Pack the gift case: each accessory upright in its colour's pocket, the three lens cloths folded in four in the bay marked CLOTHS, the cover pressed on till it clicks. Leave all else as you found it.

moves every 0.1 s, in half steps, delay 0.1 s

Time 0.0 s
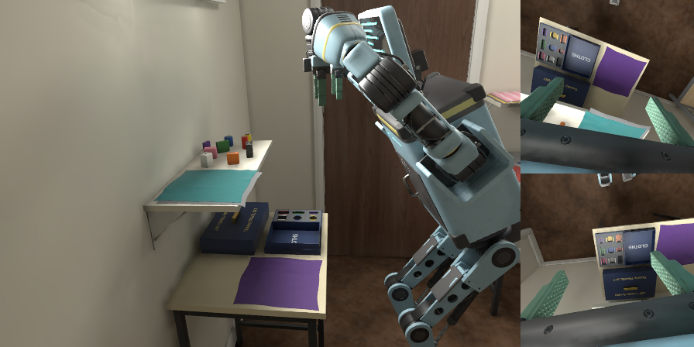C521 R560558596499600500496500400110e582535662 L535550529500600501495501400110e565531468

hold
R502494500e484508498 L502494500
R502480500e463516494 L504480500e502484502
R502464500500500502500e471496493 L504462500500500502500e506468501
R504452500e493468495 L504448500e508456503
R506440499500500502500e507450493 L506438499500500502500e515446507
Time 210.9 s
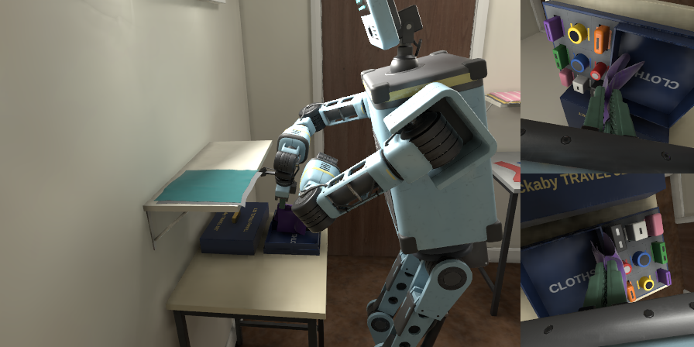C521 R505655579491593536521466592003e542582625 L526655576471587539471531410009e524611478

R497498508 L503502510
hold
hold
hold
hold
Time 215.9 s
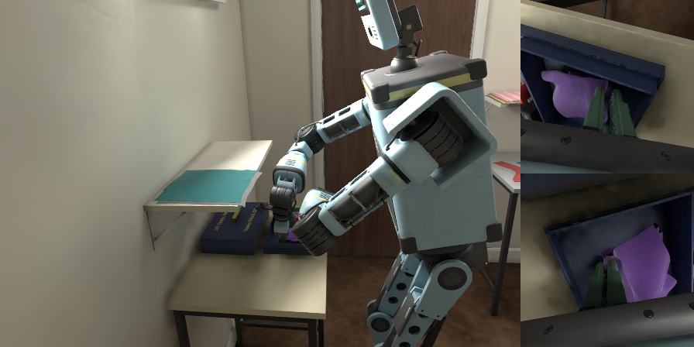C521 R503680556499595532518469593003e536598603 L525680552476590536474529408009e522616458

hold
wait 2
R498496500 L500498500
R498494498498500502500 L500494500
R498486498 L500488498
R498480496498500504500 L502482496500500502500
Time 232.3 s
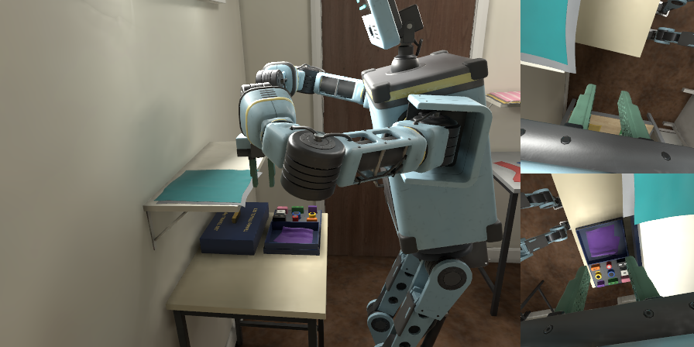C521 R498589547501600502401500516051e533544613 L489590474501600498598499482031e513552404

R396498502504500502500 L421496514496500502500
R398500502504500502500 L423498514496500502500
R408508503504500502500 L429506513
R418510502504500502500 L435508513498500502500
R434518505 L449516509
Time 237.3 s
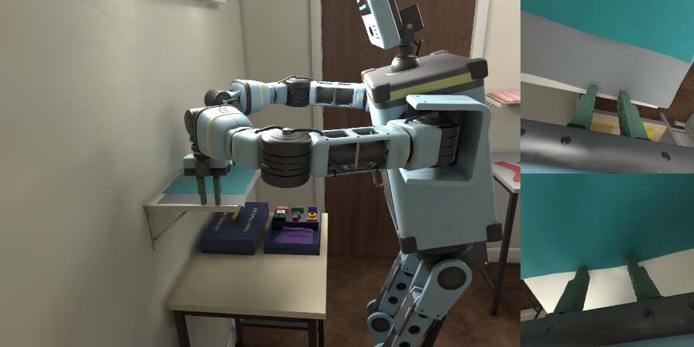C521 R458602561501600506401500516050e525551596 L455603480499600493599500483028e504555423

hold
hold
hold
R500504504
R501504508
R501504514
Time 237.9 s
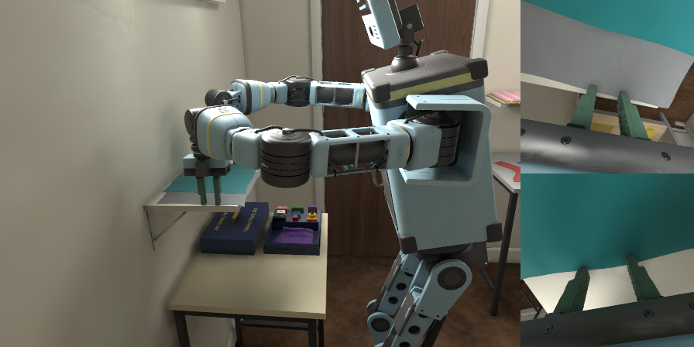C521 R459602563501600506401500516050e525551598 L455603480499600493599500483028e504555423

R502504520
R503504528
R506504536
R506504542
R507504548
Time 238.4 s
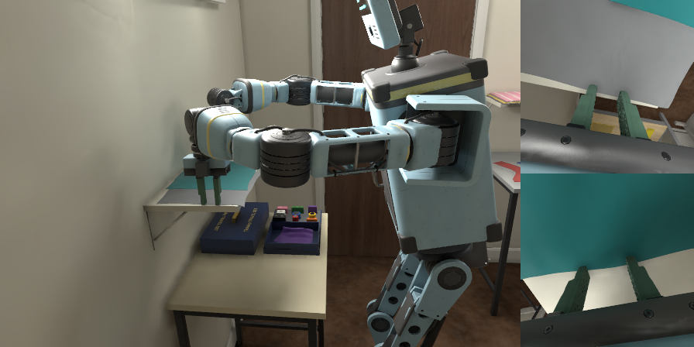C521 R460602570501600506401500516050e526551602 L455603480499600493598500483028e504555423

R509504549
R509504549
R507506552
R507506552
R509506551
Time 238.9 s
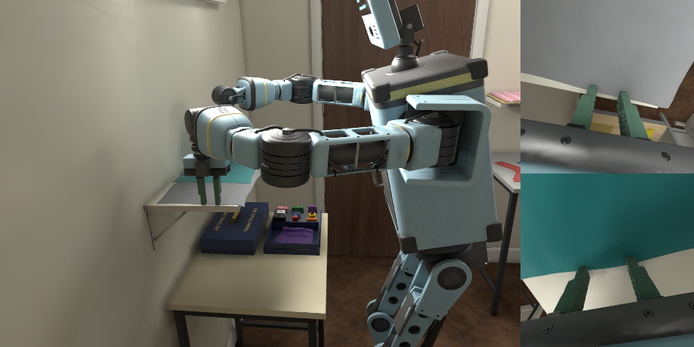C521 R462602583501600506401500516050e530552611 L455603480499600493599500483028e504555423

R509506551
R509506551
R509506549 L500502500
R507506550 L500498500
R507506550 L500490500502500500503
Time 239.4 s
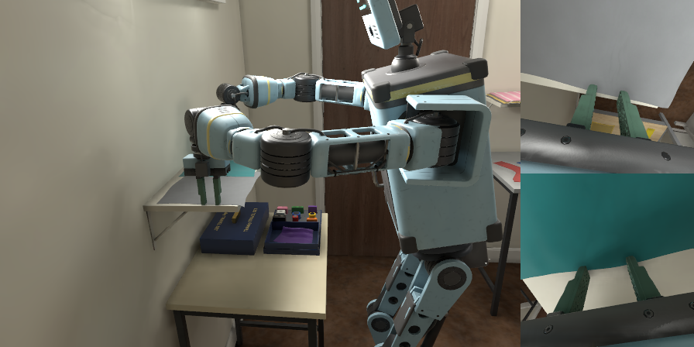C521 R464602597501600506401500516050e536552620 L455603480499600493598500483028e504555423

R509506545 L498476502
R508506539 L499466510502500500500
R505506532 L499472532504500500500
R503506526 L499480554506500497504
R502506520 L501490574508500497500
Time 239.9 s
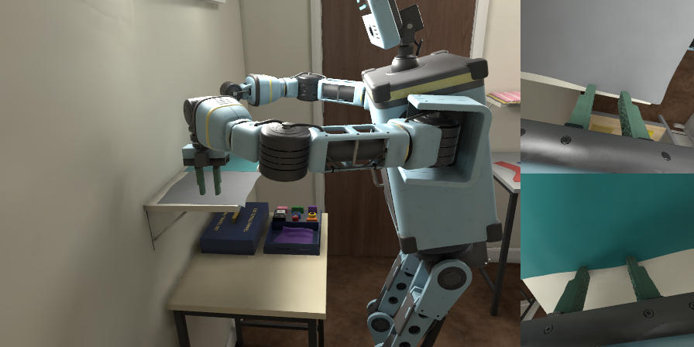C521 R466602606501600506401500516050e539552624 L455596486500600497599500483035e503552428

R501506514 L501496586508500499504
R501502506 L501500590508500499500
R500498502500500500500 L501500592508500499503
R500490500496500500500 L501500592508500499500
R500484498494500503500 L501498592508500499503
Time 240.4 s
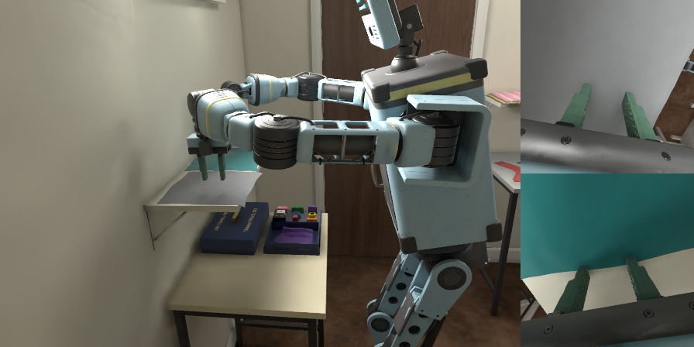C521 R466601607501600505401500516050e540552625 L455596511501600504599500483042e500552447

R499488494492500503500 L501498590508500499500
R499494490490500501500 L501500590510500499504
R497498490488500501500 L501500590510500499500
R497500490488500501500 L501502588508500499500
R499500492488500503500 L502506580506500499500
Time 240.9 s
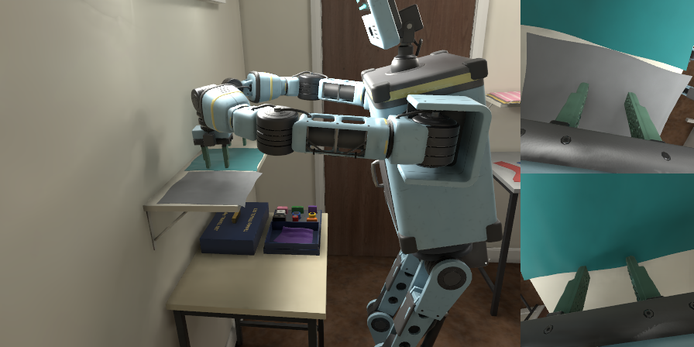C521 R466599605499600497401500516050e540552626 L455595533502599512599500483049e502552465

R499498492488500503500 L503512568
R499498490488500501500 L503514552
R499500490490500501500 L502514540
R499500494 L501512526502500500500
R500500498498500500500 L499508514
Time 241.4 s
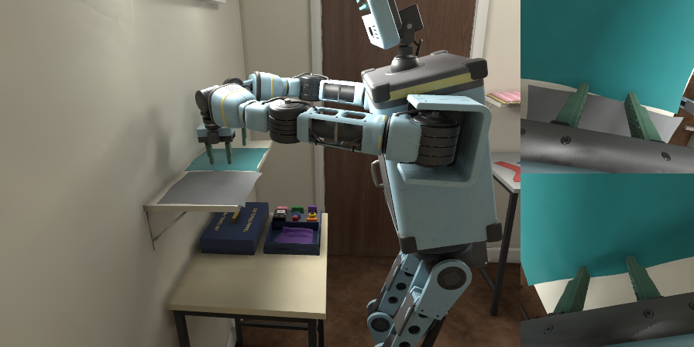C521 R466599603498599487401500516050e541554627 L456598549503599514599500483049e511552489

R498500498498500500500 L499504506
hold
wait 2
R500502500 L500502500
R500504500 L500506500
R500510500 L498512500
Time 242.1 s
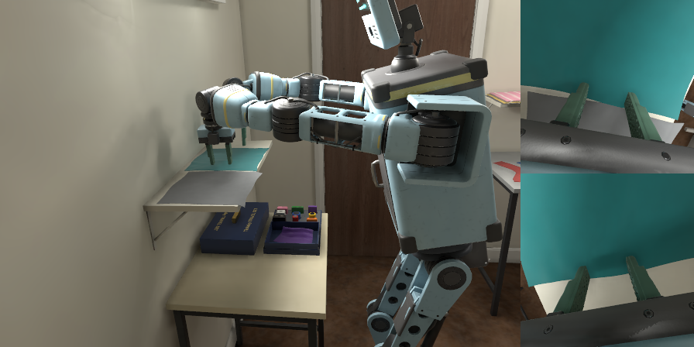C521 R465599603497599486401500516050e541554627 L456599550503599514599500483049e512552491

R500514500 L496514500
R500514500 L498516500
R500512500 L498514500
R500510500 L498512498
R502506500 L500508500
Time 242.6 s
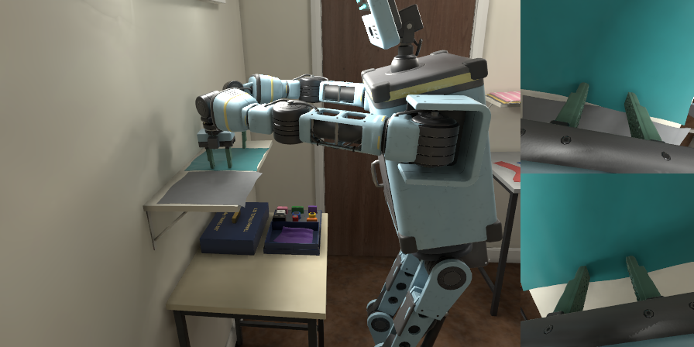C521 R465602603497599486401500516050e541555628 L455603550503599514599500483049e512554492

hold
R500506500
hold
hold
R500506500500500500496 L498504500500500500496
hold
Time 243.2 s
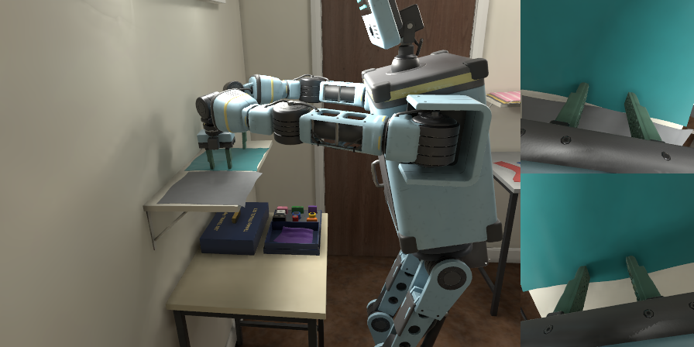C521 R465602603497599486401500516050e541555628 L455603550502599514599500483049e512554491

L500504500498500498497
R498506500500500500497 L500504500498500498490
L500504502500500500500
L498504500500500500510
hold
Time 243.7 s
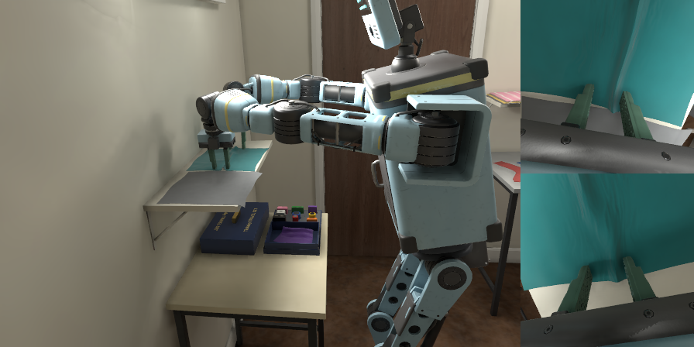C521 R465602603497599486401500516043e541555628 L455603550502599514598500483045e513554492

hold
hold
R500506500500500500497 L500504500500500500496
hold
hold
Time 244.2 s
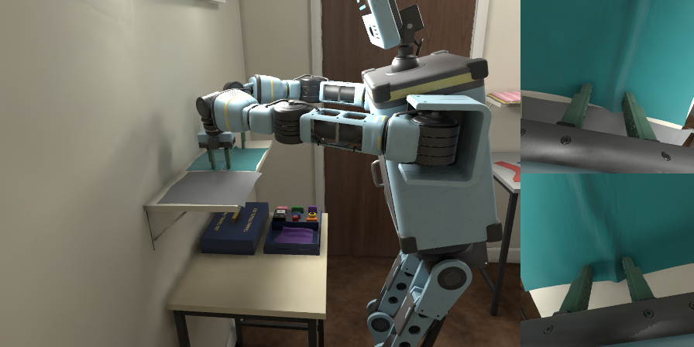C521 R466602603497599486401500516040e541555628 L455603550502599514598500483041e512554491

L498504500
hold
hold
hold
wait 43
R498506500500500500496 L498504500500500500496
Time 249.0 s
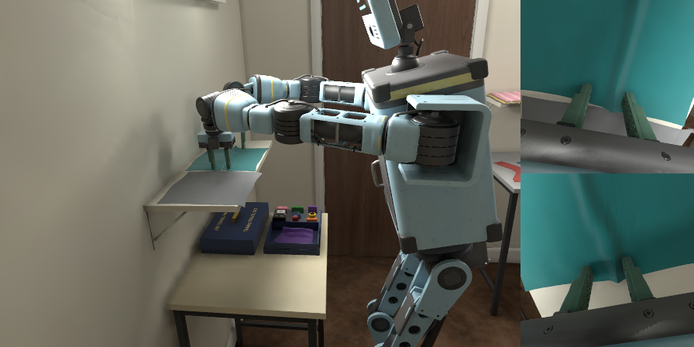C521 R466602603497599486401500516040e541555628 L455603550502599514598500483041e512554492

hold
L498504500500500498497
hold
L500504500500500500500
hold
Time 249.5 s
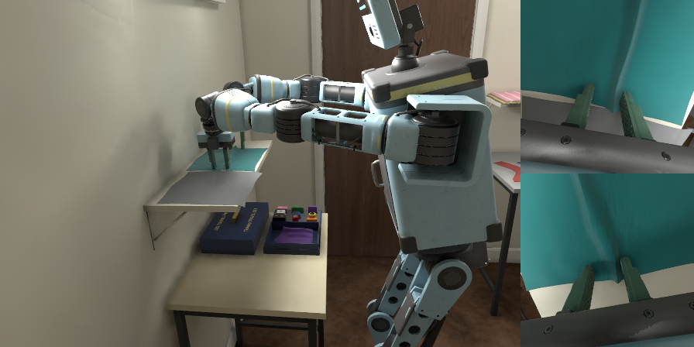C521 R465602603497599486401500516036e541555628 L455603550502599514598500483036e513554493

hold
hold
R500506502500500500496 L500504500500500500496
hold
hold
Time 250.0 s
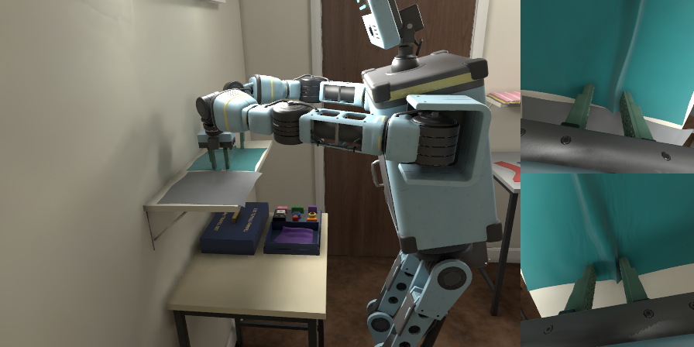C521 R465602603497599486401500516032e541555628 L455603550502599514598500482032e512554491

hold
R498506500500500500496 L498504500500500498496
hold
hold
hold
